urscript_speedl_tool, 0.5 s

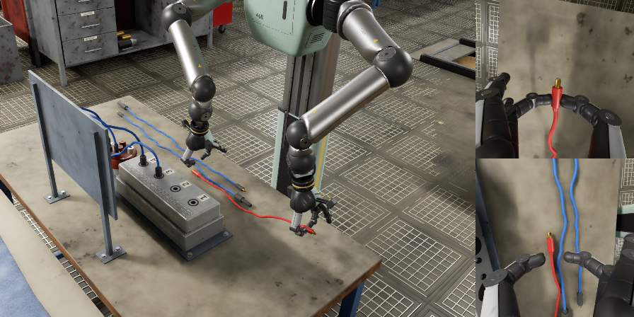R -93 919 1397, -4 97 23, 74 -12 67, 26, tips 0 -23 129, 23 102 129, 0 21 131, -23 103 129. L 244 909 1047, 19 98 -10, -66 5 -75, 8, tips 0 16 128, 23 -77 145, 0 -10 130, -23 -78 145. Base. Camera 1838, 3 54 84, 100 -5 0

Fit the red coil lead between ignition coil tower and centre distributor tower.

speedl(in_tool([-0.016, -0.008, 0.093, 0.01, 0.02, 0.01]), a=5) # right
rq_move(203) # right
set_thumb([0.000, 0.000, 0.000]) # right
set_index([0.000, 0.000, 0.000]) # right
set_middle([0.000, 0.000, 0.000]) # right
set_ring([0.000, 0.000, 0.000]) # right
speedl(in_tool([0.000, 0.000, 0.000, 0.00, 0.00, 0.00]), a=5) # left
rq_move(255) # left
set_thumb([0.000, 0.000, 0.000]) # left
set_index([0.000, 0.000, 0.000]) # left
set_middle([0.000, 0.000, 0.000]) # left
set_ring([0.000, 0.000, 0.000]) # left
set_base([0.000, 0.000, 0.000])
